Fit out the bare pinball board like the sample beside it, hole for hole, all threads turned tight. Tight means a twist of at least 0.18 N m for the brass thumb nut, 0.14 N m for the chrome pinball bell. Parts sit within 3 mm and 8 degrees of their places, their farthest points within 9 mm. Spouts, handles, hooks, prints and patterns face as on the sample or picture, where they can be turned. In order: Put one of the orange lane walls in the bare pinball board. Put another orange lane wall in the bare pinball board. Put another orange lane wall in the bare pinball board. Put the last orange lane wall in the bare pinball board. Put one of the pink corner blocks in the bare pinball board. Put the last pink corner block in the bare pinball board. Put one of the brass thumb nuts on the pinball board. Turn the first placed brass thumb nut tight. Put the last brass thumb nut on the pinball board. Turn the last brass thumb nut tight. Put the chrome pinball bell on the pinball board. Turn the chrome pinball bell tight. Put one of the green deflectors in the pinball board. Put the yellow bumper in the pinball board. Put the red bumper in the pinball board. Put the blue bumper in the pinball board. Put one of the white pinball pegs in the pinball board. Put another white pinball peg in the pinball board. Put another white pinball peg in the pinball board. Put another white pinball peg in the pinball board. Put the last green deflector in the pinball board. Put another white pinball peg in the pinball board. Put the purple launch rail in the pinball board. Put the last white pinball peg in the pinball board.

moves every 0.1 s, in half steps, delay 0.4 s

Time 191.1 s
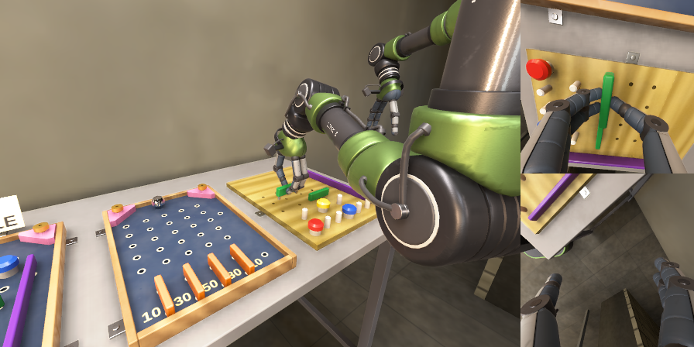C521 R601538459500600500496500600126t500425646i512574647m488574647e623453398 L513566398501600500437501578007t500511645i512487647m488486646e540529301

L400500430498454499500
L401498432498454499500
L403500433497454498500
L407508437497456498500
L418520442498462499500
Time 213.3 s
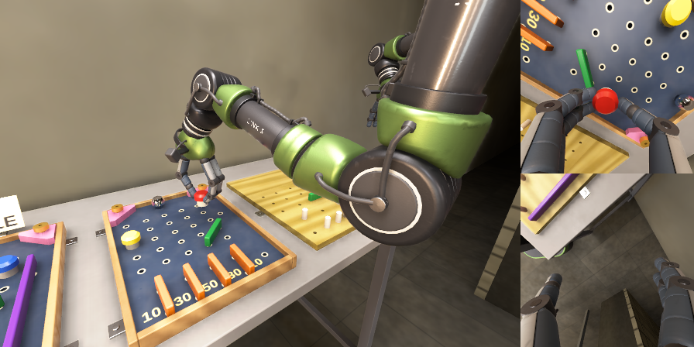C521 R601538459500600500496500600126t500425646i512574647m488574647e623452399 L457563379503600499410503543027t500521645i512477647m488478647e533529312

L483548500
L496534499
L501516498
hold
hold
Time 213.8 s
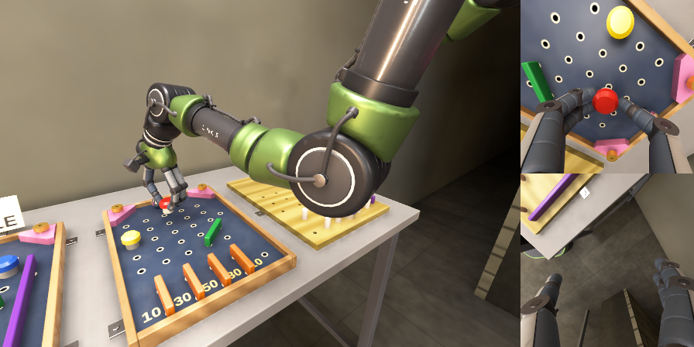C521 R600538459500600500496500600126t500425646i512574647m488574647e623452399 L438570381504600499410504543027t500521645i512477647m488478647e519526321

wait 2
L504500498
L504504498t500481493
L502508497
L501508498
L501508498
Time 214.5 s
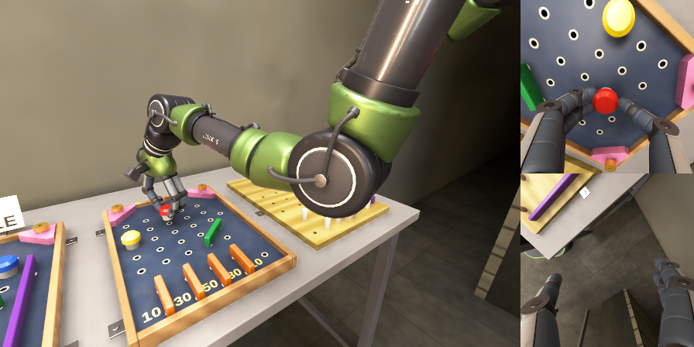C521 R601538459500600500496500600126t500425646i512574647m488574647e623452399 L438573381504600499410504543027t500521645i512477647m488478647e519526321

L501508498
L503510500
L504512498
L502514497
L502516497
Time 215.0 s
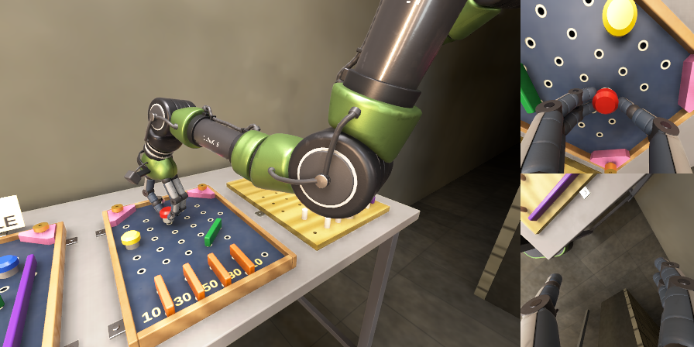C521 R601538459500600500496500600126t500425646i512574647m488574647e623452399 L438575381504600499410504543027t500521645i512477647m488478647e519526320

L502518497
L501518498
L502518497
L502520497
L502524497
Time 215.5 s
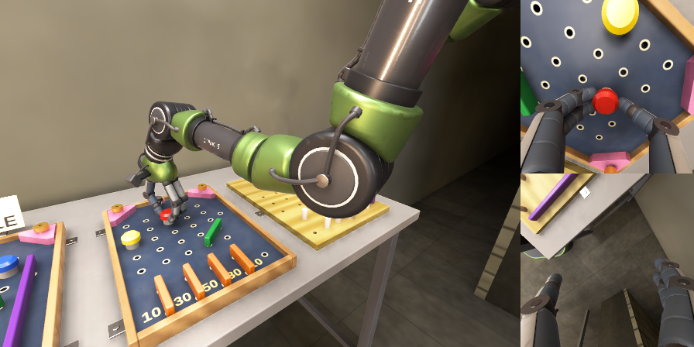C521 R601538459500600500496500600126t500425646i512574647m488574647e623452399 L438577381503600499410503543027t500521645i512477646m488478646e519526320

L498500499500500500500
L501500498
hold
hold
hold
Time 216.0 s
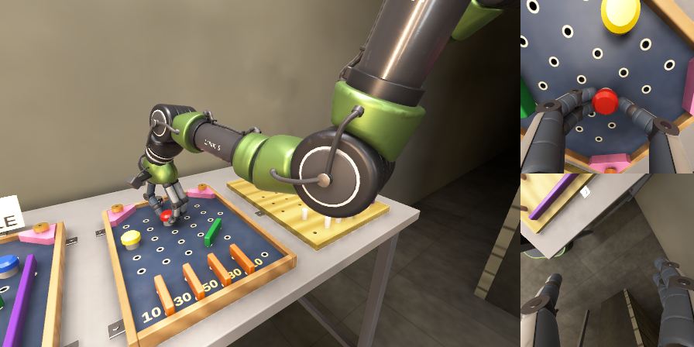C521 R601538459500600500496500600126t500425646i512574647m488574647e623453399 L438578381503600500410503543027t500521644i512477646m488478646e519526321

hold
L502500497t500485495i500513496m500513496
Lt500495499i500505499m500505499
Lt500501500i500499500m500499500
Lt500502500i500498500m500498500
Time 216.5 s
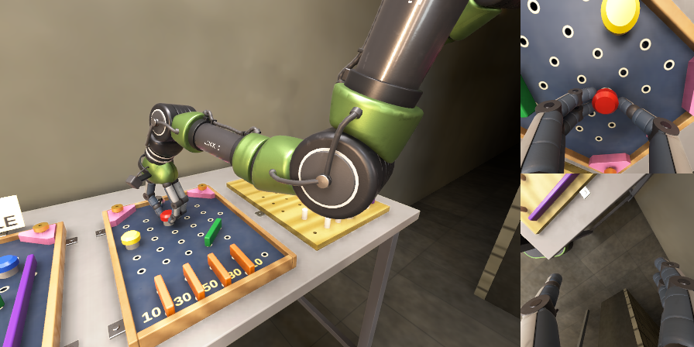C521 R601538459500600500496500600126t500425646i512574647m488574647e623452399 L438578381503600499410503543027t500521644i512477646m488478646e520526320

Lt500503500i500497500m500497500
Lt500504500i500496500m500496500
Lt500506500i500496500m500496500
hold
Lt500503501i500499500
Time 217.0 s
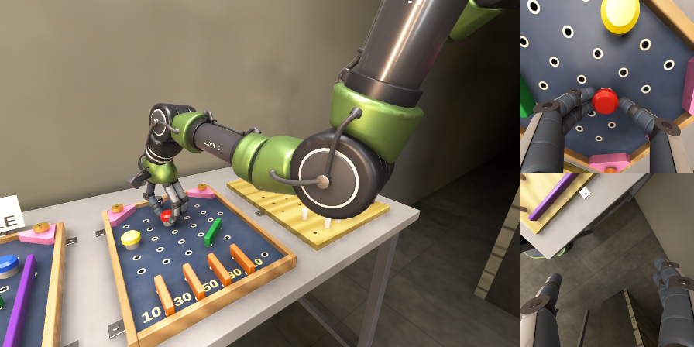C521 R601538459500600500496500600126t500425646i512574647m488574647e623452399 L438578381503600499410503543031t500524645i512475647m488475647e520526320

L503496500
L504496498
hold
hold
hold
L501490498t500502500i500499500m500498500
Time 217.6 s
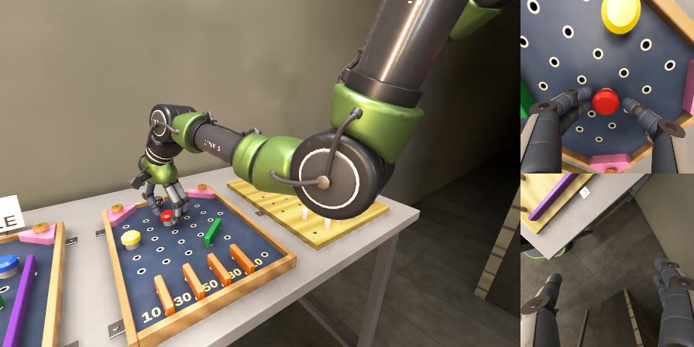C521 R601538459500600500496500600126t500425646i512574647m488574647e623452399 L438578381503600499410503543042t500530646i512471647m488471647e520526320

L503480500
L506460499
L513448499i500499500
L534450500
L560464501
L593482504
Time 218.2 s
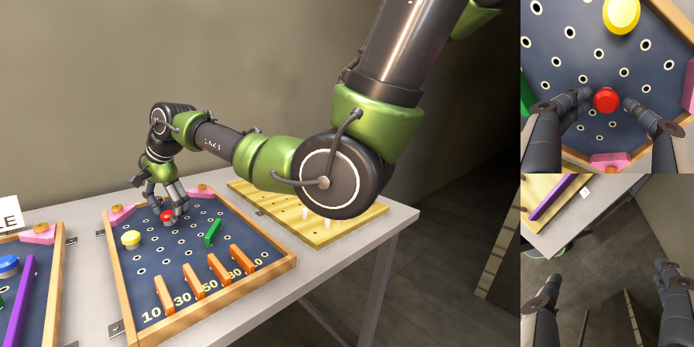C521 R601538459500600500496500600126t500425646i512574647m488574647e623452399 L438576381503600499410503543043t500531646i512471647m488470647e520526320

L614492505
L629496505
L631498505
L633498506500500500500
L631500505
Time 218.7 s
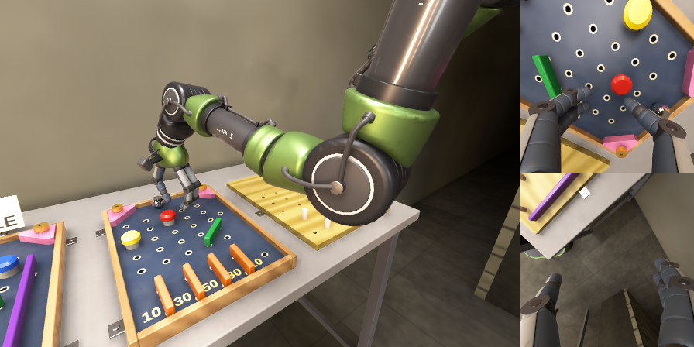C521 R601538459500600500496500600126t500425646i512574647m488574647e623452399 L447568382503600500410503543045t500531646i512470647m488469647e525527318

L633500506502500501500
L632500508
L632498508
L630498506
L631498505500500500500
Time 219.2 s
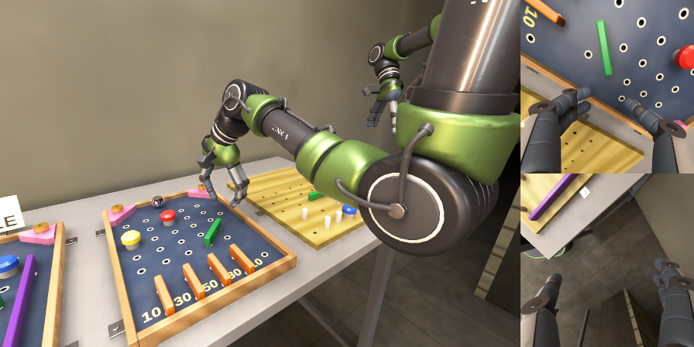C521 R601538459500600500496500600126t500425646i512574647m488574647e623452399 L476568384502600499410502543045t500531646i512470647m488469647e538529306

L633500506
L632500508
L632500508
L633500506
L632498508500500500500
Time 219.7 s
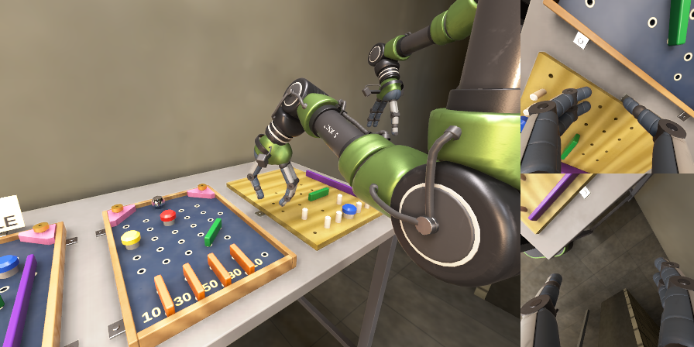C521 R601538459500600500496500600126t500425646i512574647m488574647e623452399 L502568386501600500410501543045t500531646i512470647m488469647e541529296

L626498506
L616500506
L588508504
L558518504
L529536501
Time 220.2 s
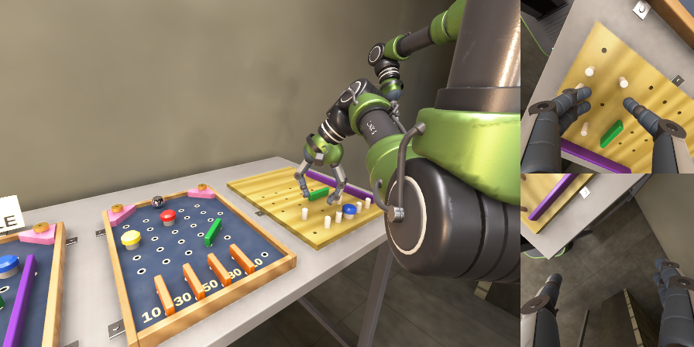C521 R601538459500600500496500600126t500425646i512574647m488574647e623452399 L532568388500600500410500543045t500531646i512470647m488469647e538529296

L513550499
L504546498
L501534498
hold
hold
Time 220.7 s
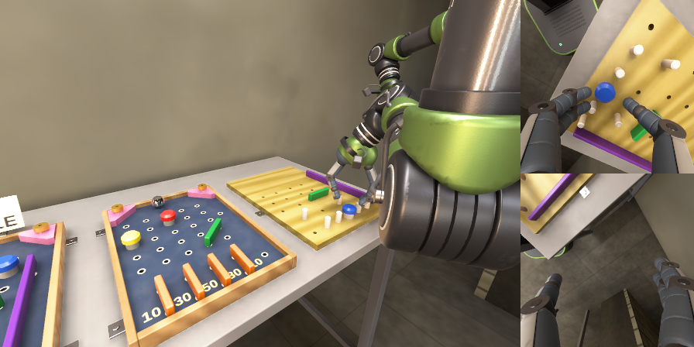C521 R601538459500600500496500600126t500425646i512574647m488574647e623452399 L552571389499600500410499543045t500531646i512470647m488469647e538529302

hold
L500500497
hold
hold
hold
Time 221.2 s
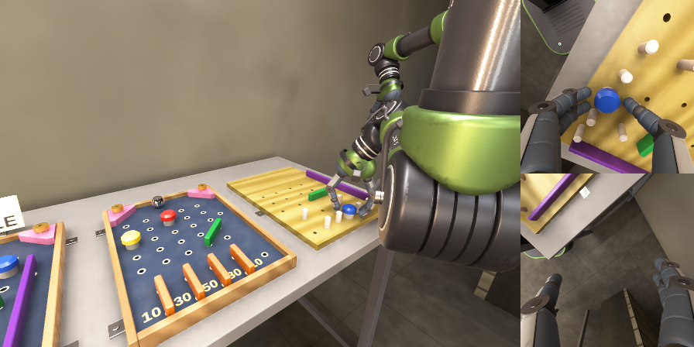C521 R601538459500600500496500600126t500425646i512574647m488574647e623452399 L553578389500600500410500543045t500531646i512470647m488469647e537529301

hold
L498500499
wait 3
Lt500495500i500504500m500505500
L498496499t500487500i500512500m500512500
Li500512500m500512500
Lt500492500i500508500
Lt500494497i500504498m500504498
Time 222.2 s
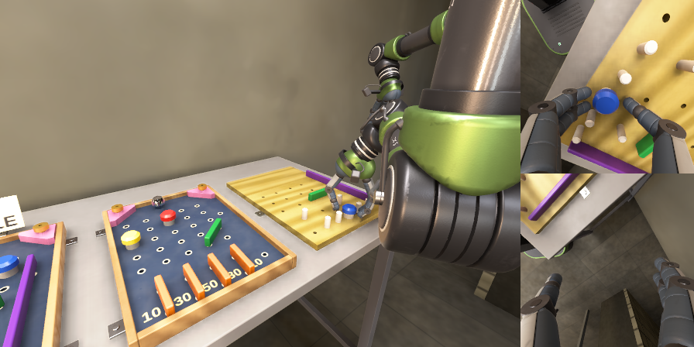C521 R601538459500600500496500600126t500425646i512574647m488574647e623452399 L552578389500600500410500543045t500531646i512470647m488469647e537529301

L501498498t500486494i500510496m500510496
Lt500479490i500516494m500516494
Lm500516494
L501492498t500480492i500518494m500518494
L501482498
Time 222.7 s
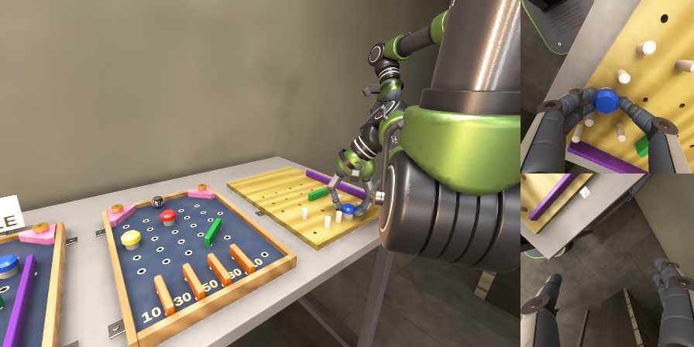C521 R601538459500600500496500600126t500425646i512574647m488574647e623452399 L552578389500600500410500543029t500523646i512477647m488477648e537529301

L498460499
L494442498
L478432499
L458434500
L427452502
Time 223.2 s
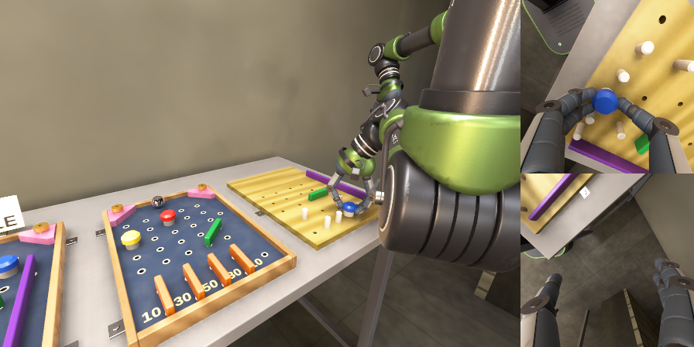C521 R601538459500600500496500600126t500425646i512574647m488574647e623452399 L552576389500600500410500543027t500521644i512477647m488477647e537529301

L399472504
L380488503498500499500
L374494504
L372498505
L372500505
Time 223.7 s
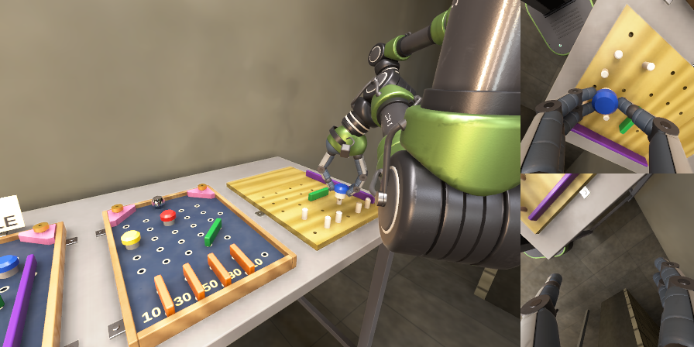C521 R601538459500600500496500600126t500425646i512574647m488574647e623452399 L543563390500600500410500543027t500521644i512477647m488477647e538529301

L372500505502500501500
L372500505
L372498505500500500500
L371498506
L371498506
